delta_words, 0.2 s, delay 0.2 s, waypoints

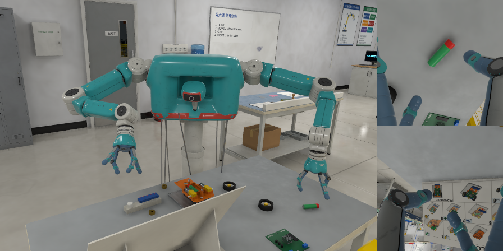R -220 449 891, 3 78 -62, 88 -32 -36, 32, tips 0 -23 123, 96 0 109, 0 23 123, -92 0 112. L 499 554 979, 0 100 -5, 99 0 11, 81, tips 0 47 123, 95 0 110, 0 -47 123, -95 0 109. Base. Camera 1498, 1 30 95, 100 -2 0

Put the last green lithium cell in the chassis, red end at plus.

R right 0 tipaway 1 open 1t500499499i500500500m500500500r497500497 L right 11 down 4 tipaway 3 ccw 2 close 1t500500500i502500497m500500500r499500499 B499500500
